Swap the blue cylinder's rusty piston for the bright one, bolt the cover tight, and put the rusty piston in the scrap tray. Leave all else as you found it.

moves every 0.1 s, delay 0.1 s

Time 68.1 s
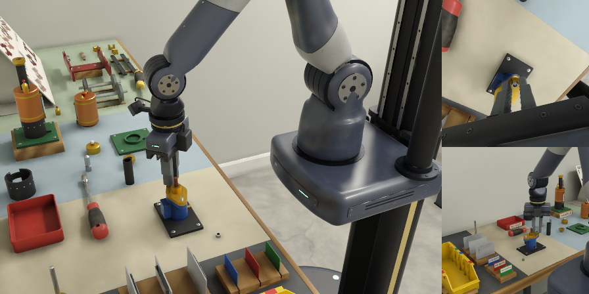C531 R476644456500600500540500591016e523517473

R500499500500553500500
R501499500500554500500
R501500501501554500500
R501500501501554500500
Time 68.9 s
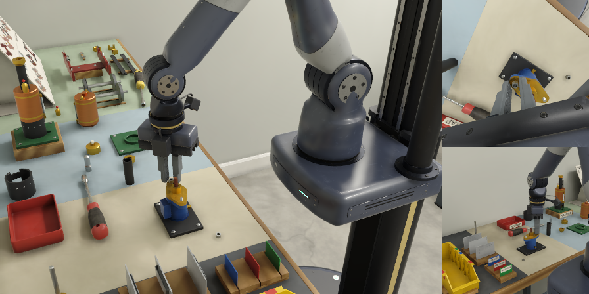C531 R476644456500600500595500469016e523517473

R501500501500500501484
hold
hold
hold
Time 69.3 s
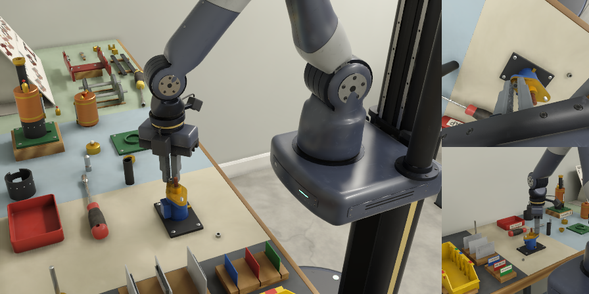C531 R476644456499600500594501467010e523517473

hold
hold
R500499500500478499500
R500499500500455499500
R500499500499446500500
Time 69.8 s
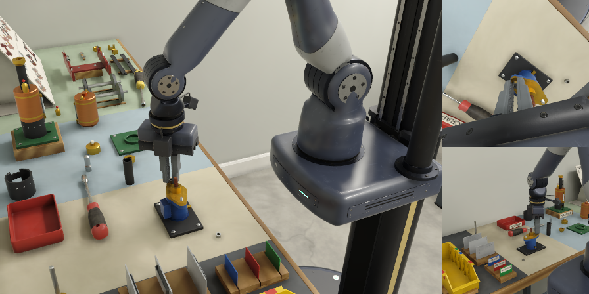C531 R476644456500600500599500489009e523517473

R501499500499446500500
R501499500499447500500
R501499500500447500500
R501499500500446500500
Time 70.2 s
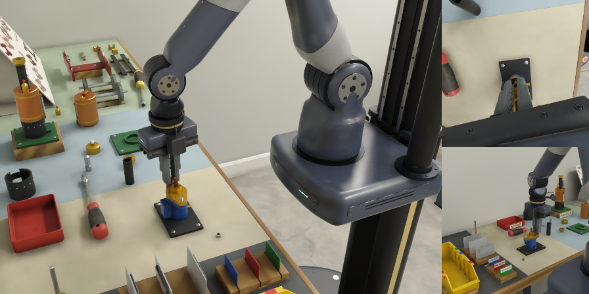C531 R476644456500600500577500564009e523517473

R501499500500446499500
R501499500499446499500
R501499501499446499500
R501499501500446500500
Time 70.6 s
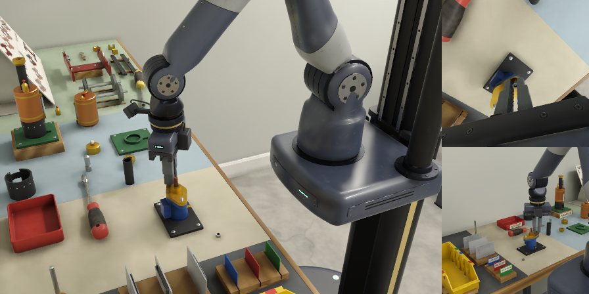C531 R475644456500600500507500600009e523517473

R501499501500446500500
R502499501500447500500
R501499501500446500500
R501499501500447500500
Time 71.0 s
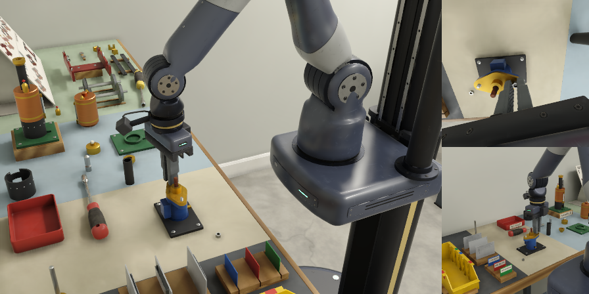C531 R476644455500600500433500574009e523517473

R501499501500446499500
R501499501500446499500
R501499501500446500500
R501499502499446500500
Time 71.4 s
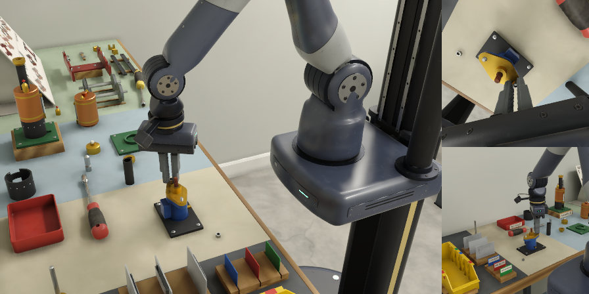C531 R476644455500600500400500503009e523517473

R501499502499446500500
R501499502500446500500
R500499501500447500500
R500499501500447500500
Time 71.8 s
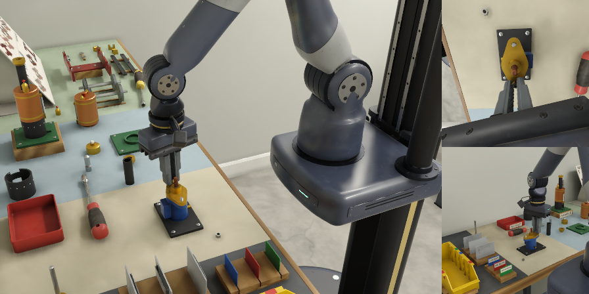C531 R476644455500600500429500429009e523517473

R500499501500446500500
R500499501500446500500
R500500501500450500510
R500500501499469500507
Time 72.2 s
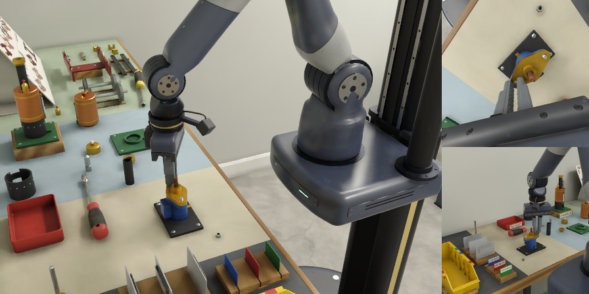C531 R476644456500600501501501400009e523517473

hold
hold
R501499500500504501500
R501499500500522501500
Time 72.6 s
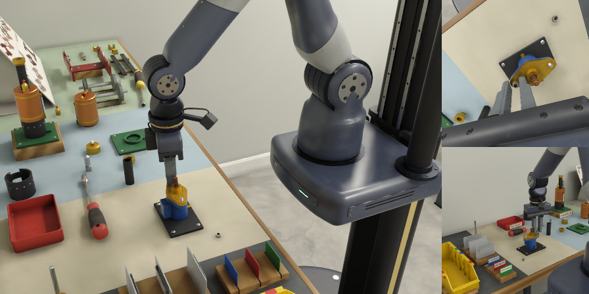C531 R476644456500600500519500402016e523517473

R500499501500542500500
R500500501500552500500
R500500501501554500500
R501500500501554500500
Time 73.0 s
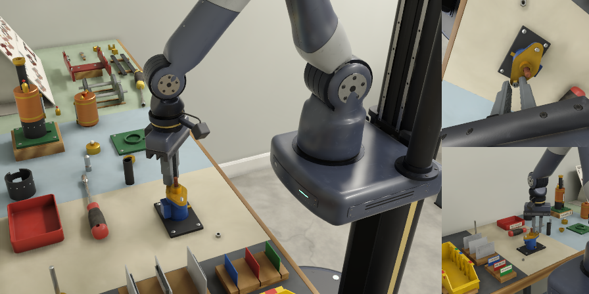C531 R476644456500600500459500409016e523517473

R500499500500554500500
R500499501500555500500
R500500501500554500500
R501500500500554500500
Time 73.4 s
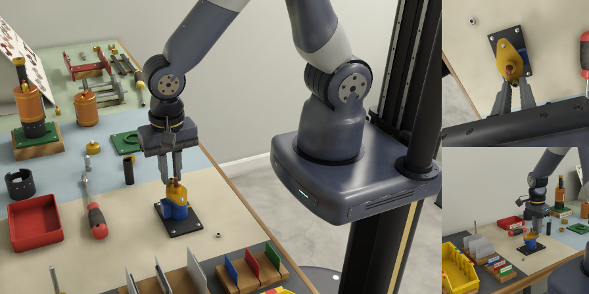C531 R476643456500600500405500468016e523517473

R501500500500553500500
R501499501500554500500
R500499501500553500500
R500499500500553500500
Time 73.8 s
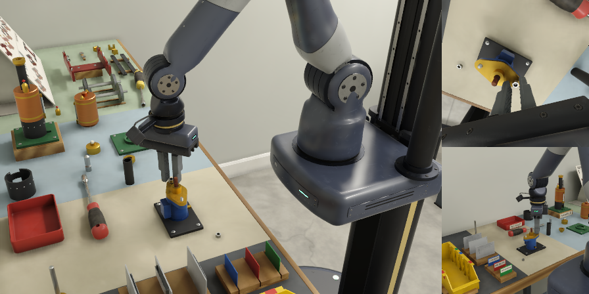C531 R476644456500600500411500546016e523517473

R500500500501554500500
R501500501501554500500
R500500501500554500500
R500499500500553500500
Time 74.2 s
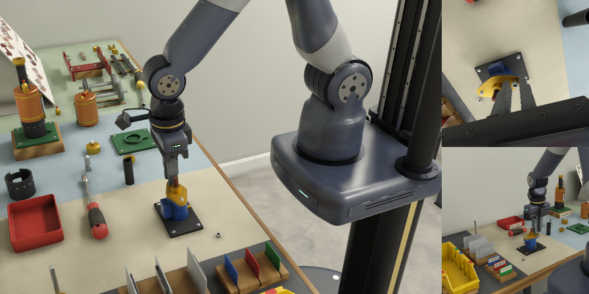C531 R476644456500600500471500596016e523517473

R500499500500554500500
R501500500500554500500
R501500501500554500500
R500500501501553500500
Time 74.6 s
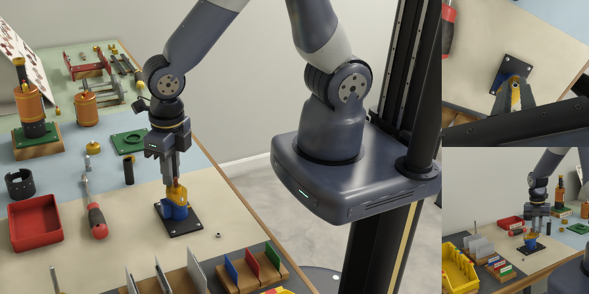C531 R476644455500600500550500587016e523517473

R500499501501553501500
R500499500500554501500
R501499500500554500500
R501500501500555500500
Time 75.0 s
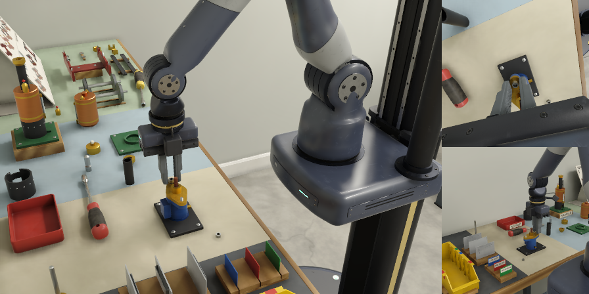C531 R476643455500600500597500526016e523517473

R500500501500551500500
R500500501500531500500
R500500500500511500500
hold
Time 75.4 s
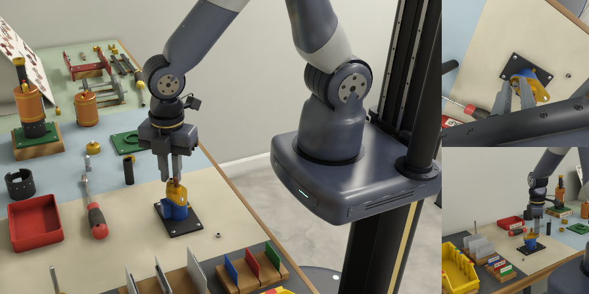C531 R476644456500600500595500468016e523517473

R501499500500500500484
R501499501
hold
hold
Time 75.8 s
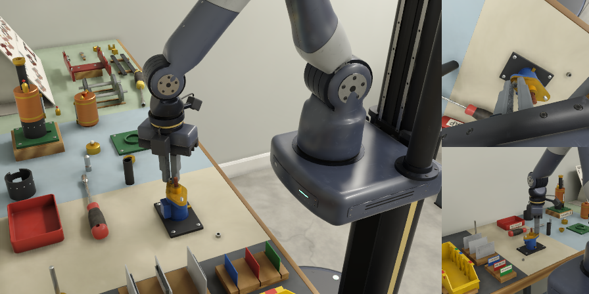C531 R476644456500600500594500467010e523517473

hold
hold
R501500501500477500500
R501500501500455500500
R501500501500448500500
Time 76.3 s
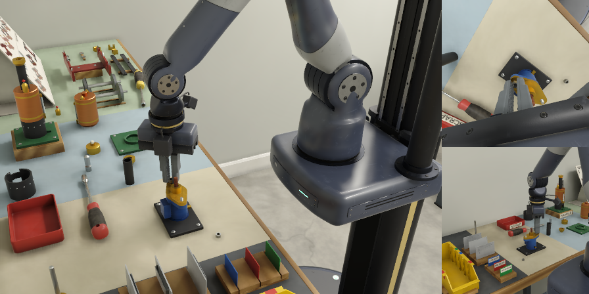C531 R476644456500600500599500490009e523517473

R501500501500446500500
R501500501499446500500
R501500501499446499500
R501500501500446500500
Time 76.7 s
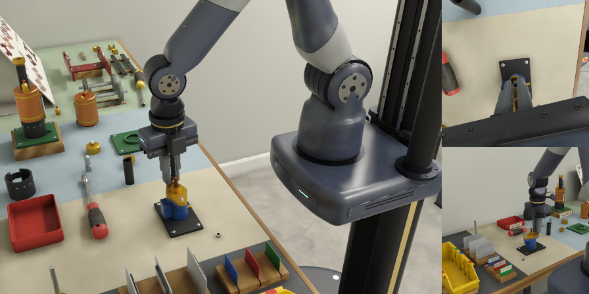C531 R476643456500600500577501564009e523517473

R501500501500446500500
R501500501500447500500
R501500501500446499500
R501500501500447499500
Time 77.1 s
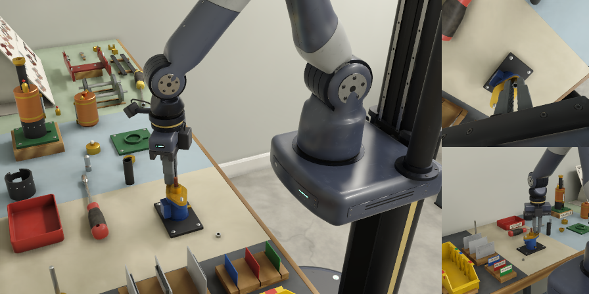C531 R476643456500600500507500600009e524517473

R501500501500446500500
R501500501500446500500
R501500501500446500500
R501500501500446500500
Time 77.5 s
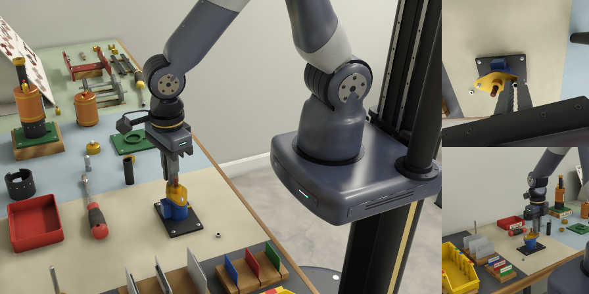C531 R476643455500600500432500574009e523517473

R501500501500446500500
R501500501500447500500
R501500501500446500500
R501500501500446500500
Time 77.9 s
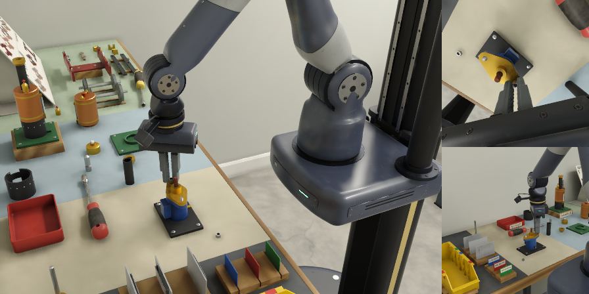C531 R476643455500600500400500503009e523517473

R501500501500447499500
R501500501500446499500
R501500501500447500500
R501500501500446500500
